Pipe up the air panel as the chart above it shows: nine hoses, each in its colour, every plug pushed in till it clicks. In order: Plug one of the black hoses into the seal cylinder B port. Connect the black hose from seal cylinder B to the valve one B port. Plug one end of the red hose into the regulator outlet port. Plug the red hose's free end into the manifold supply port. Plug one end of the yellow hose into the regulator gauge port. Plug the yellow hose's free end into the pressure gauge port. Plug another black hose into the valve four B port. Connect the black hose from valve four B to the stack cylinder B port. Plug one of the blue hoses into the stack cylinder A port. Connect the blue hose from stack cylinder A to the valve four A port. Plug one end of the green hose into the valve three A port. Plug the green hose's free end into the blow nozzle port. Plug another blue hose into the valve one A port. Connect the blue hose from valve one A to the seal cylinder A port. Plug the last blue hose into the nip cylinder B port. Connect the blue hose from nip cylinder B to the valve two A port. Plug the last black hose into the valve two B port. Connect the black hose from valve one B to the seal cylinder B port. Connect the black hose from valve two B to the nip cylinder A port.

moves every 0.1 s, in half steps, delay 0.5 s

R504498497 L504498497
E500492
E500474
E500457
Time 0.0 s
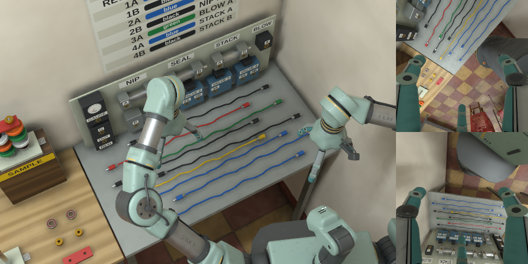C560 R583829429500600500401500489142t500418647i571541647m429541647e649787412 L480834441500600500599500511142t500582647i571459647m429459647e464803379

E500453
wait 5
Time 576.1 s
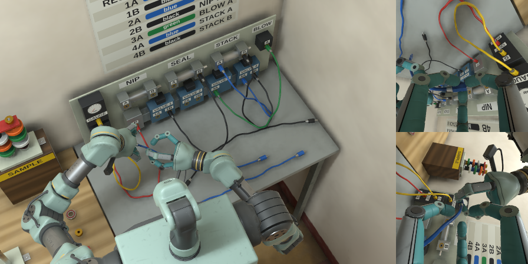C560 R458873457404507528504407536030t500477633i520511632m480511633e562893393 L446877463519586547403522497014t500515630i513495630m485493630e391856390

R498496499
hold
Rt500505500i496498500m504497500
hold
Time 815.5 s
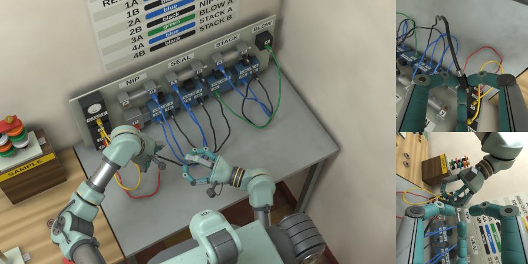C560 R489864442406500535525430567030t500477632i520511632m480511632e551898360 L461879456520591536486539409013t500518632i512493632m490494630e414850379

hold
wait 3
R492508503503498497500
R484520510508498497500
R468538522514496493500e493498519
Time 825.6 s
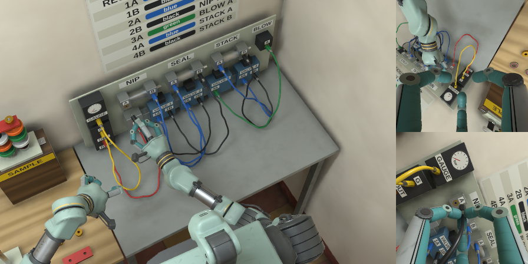C560 R448883487443490581569441542005t500490633i511506633m492505633e538887397 L431867418523576561474565429042t500529633i525486632m475485633e385856330

R501496503
hold
hold
hold
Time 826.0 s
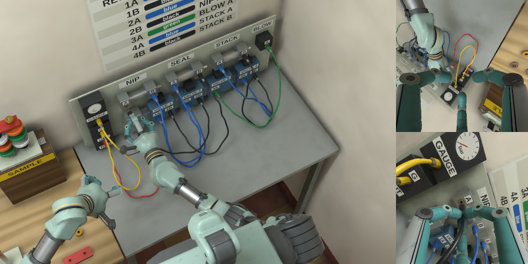C560 R444886493453499588572442538005t500490633i511506633m492505633e528883397 L431867418523576561474565429042t500529633i525486632m475485633e385856330

hold
hold
R505494498 L504498500
hold
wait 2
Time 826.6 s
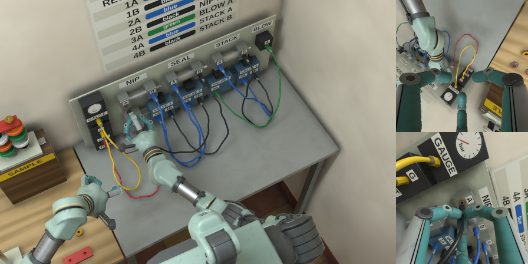C560 R443886494453500588572442538005t500490633i511506633m492505633e526882398 L431867418523576561474565429042t500529633i525486632m475485633e385856330

hold
R504498502
R503502503502498501500
R501502507504496502500
R498500508
R498496510
R498494510
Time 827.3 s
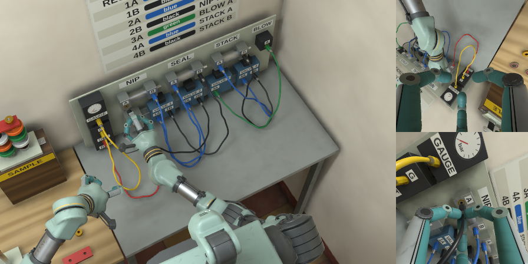C560 R443886494453500588572442538005t500490633i511506633m492505633e527882398 L432867418523576561474565429042t500529633i525486632m475485633e385856330

R498496508
R499496506
hold
hold
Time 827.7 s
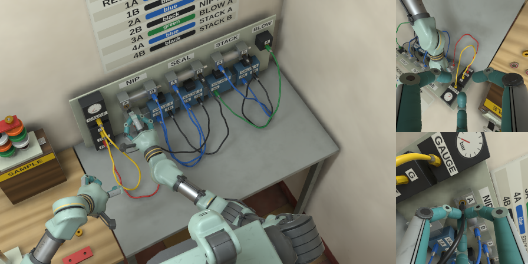C560 R443887495452498587572442539005t500490633i511506633m492505633e527882400 L432867418523576561474565429042t500529633i525486632m475485633e385856330

hold
hold
R499496506
R497494512
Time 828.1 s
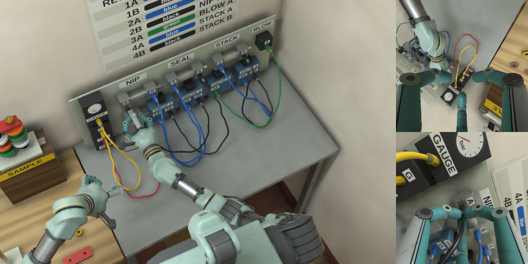C560 R442887497451498587572442539005t500490633i511506633m492505633e526880401 L432867418523576561474565429042t500529633i525486632m475485633e385856330

R494492517
R494492522
R493492525
R491490529
R489490533
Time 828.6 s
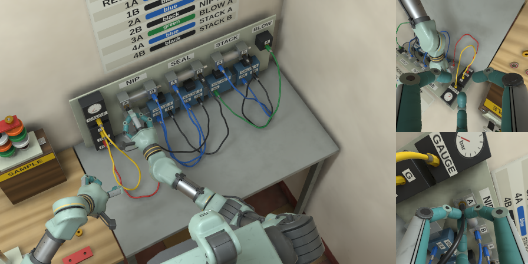C560 R442887497451498587572442539005t500490633i511507633m492505633e526880402 L432867418523576561474565429042t500529633i525486632m475485633e385856330

R489490533
R491488529
hold
hold
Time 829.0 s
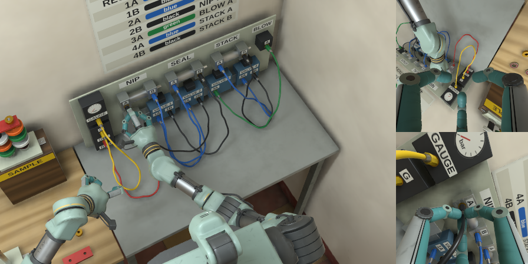C560 R441886498451498587572442539005t500490632i511507633m492505633e525878404 L432867418523576561474565429042t500529633i525486632m475485633e385856331

hold
hold
R498492510
R504494495
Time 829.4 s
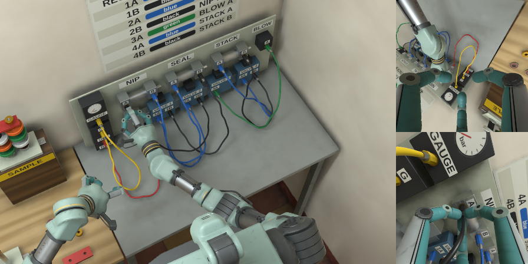C560 R441887500451498587572442539006t500490632i511507632m491505632e523876406 L432867418523576561474565429042t500529633i525486632m475485633e385856331

R505496494
R505496494m521487481
Rt500508493i485491487m513492487
Rt500493499i501500496m497501496
Rt500482501i513507499m485508499
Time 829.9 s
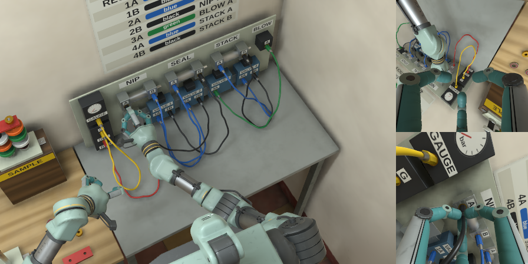C560 R440887500451498587572442539006t500490631i511507632m491505632e523876406 L432867418523576561474565429042t500529633i525486632m475485633e385856331

Rt500480502i515509500m482510501
Ri515508502
Rt500495500i506504501m493504501
Ri501501500
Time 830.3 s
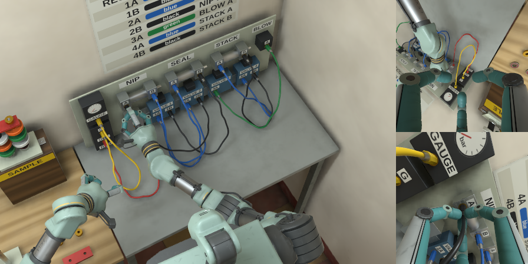C560 R441887499451498587572442539006t500491632i511507633m492505633e524878404 L431868419523576561474565429042t500529633i525486632m475485633e385856331

R503494499
hold
hold
hold
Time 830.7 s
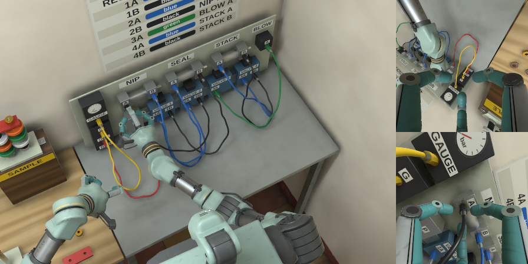C560 R441887499451498587572442539039t500472633i524514632m477513632e524878403 L432867418523576561474565429042t500529633i525486632m475485633e385856330

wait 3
R507494494
R509494491
R515490483
R518484475
R526472468
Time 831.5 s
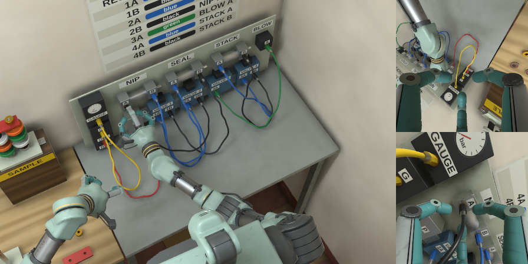C560 R441887499451498587572442539042t500471633i525515632m475514632e524878403 L432867418523576561474565429042t500529633i525486632m475485633e385856330

R531456461501498503500
R536440455503496503500
R540428452507490503500
R546424448509486504500
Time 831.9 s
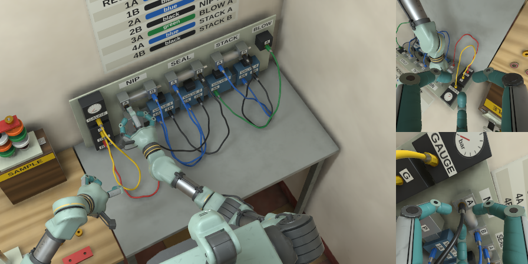C560 R442886498451498587572442539042t500471633i525515632m475514632e525879402 L432867418523576561474565429042t500529633i525486632m475485633e385856330

R553428447509482504500
R562440443509480504500
R568450439509478504500
R575462438507476503500
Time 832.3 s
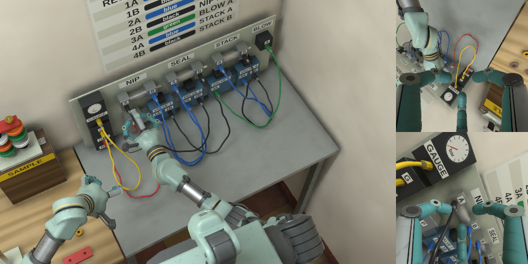C560 R446880492450497587572443539042t500471633i525515632m475514632e530884397 L431867418523576561474565429042t500529633i525486632m475485633e385856330

R580472436505476503500
R584480437504476502500
R587488436504480502500e621490490
R588496439502482501500e615488480
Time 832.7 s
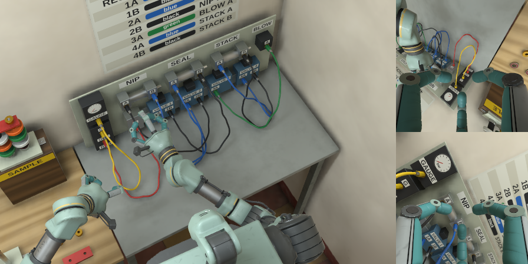C560 R454869483443492581569442543042t500471633i525515632m475514632e545887399 L432867418523576561474565429042t500529633i525486632m475485633e385856331

R589502442501484498500e610488472
R582504447501486498500e601484472
R572504454501488498500e588484472
R556502464500492500500
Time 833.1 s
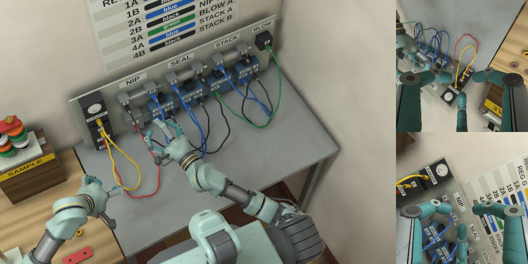C560 R464865474434489574565442549042t500471633i525515632m475514632e566887401 L432867418523576561474565429042t500529633i525486632m475485633e385856330

R540502475500494500500
R523500484
hold
hold
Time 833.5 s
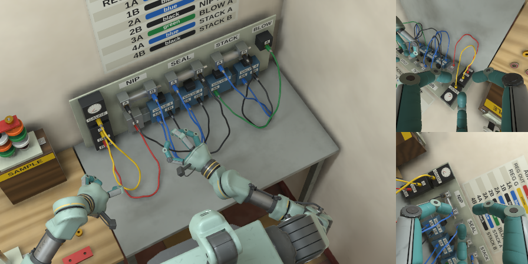C560 R479865464426490567559441556042t500471633i525515632m475514632e585885398 L432867418523576561474565429042t500529633i525486632m475485633e385856330

R501498498
hold
hold
hold
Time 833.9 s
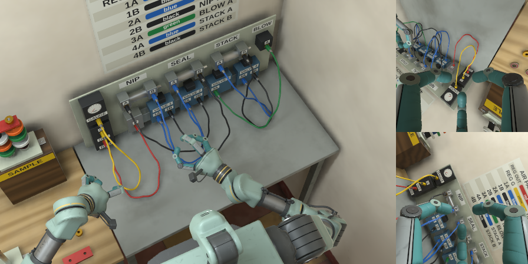C560 R486866460424490564557441558042t500471633i525515632m475514632e594883394 L432867418523576561474565429042t500529633i525486632m475485633e385856330

hold
hold
hold
hold
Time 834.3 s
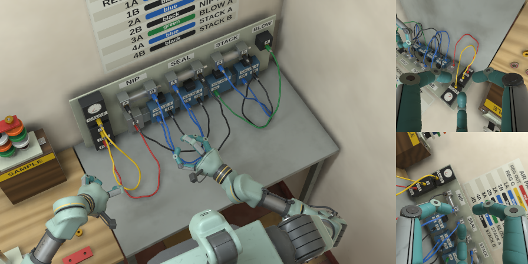C560 R486866460424490564557441558042t500471633i525515632m475514632e594883394 L432867419523576561474565429042t500529633i525486632m475485633e385856330

hold
hold
hold
hold
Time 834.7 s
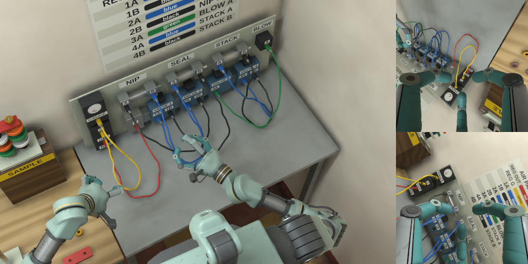C560 R486866460424490564557441558042t500471633i525515632m475514632e594883394 L432867418523576561474565429042t500529633i525486632m475485633e385856330

done
